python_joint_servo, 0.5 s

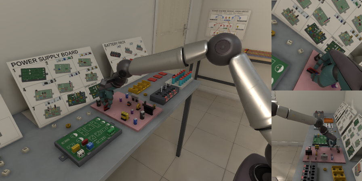R joints 10 46 29 68 -36 36 24, 737 82 824, 0 0 -100, 100 6 0, 6, tips 15 31 124, 15 61 125, 7 44 74, -10 40 66, -22 39 59. Torso joints 483. Base. Camera 182 515 1251, 58 -68 -45, -76 -65 2
arm.servo_j([0.174, 0.796, 0.499, 1.185, -0.624, 0.627, 0.412])
arm.gripper.move(0.006)
arm.move_thumb(0.015, 0.031, 0.124)
arm.move_index(0.015, 0.061, 0.125)
arm.move_middle(0.007, 0.044, 0.074)
arm.move_ring(-0.010, 0.040, 0.066)
arm.move_little(-0.022, 0.039, 0.059)
torso.move(0.483)
base.move(0.000, 0.000, 0.000)

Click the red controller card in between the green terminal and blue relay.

arm.servo_j([0.171, 0.802, 0.491, 1.194, -0.630, 0.610, 0.420])
arm.gripper.move(0.001)
arm.move_thumb(0.015, 0.035, 0.124)
arm.move_index(0.015, 0.058, 0.125)
arm.move_middle(0.007, 0.043, 0.074)
arm.move_ring(-0.010, 0.041, 0.066)
